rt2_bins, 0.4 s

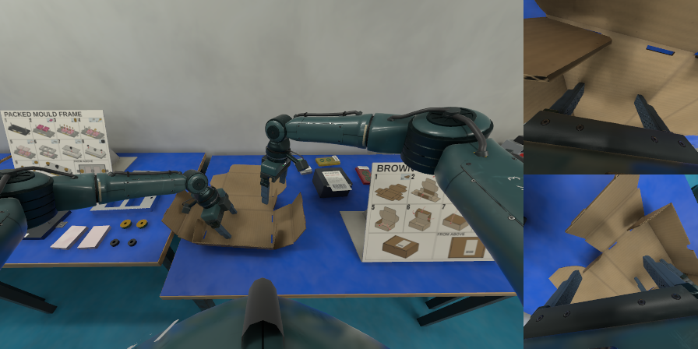R 521 -40 137, -7 3 -100, -85 52 8, 110. L 474 112 17, -3 -40 -92, 100 -7 0, 90. Base. Head 0 40. Camera 110 0 545, 77 0 -64, 0 -100 0

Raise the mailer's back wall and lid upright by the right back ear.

0 149 122 112 128 125 187 0 128 128 128 128 128 128 46 128 128 128 128 128
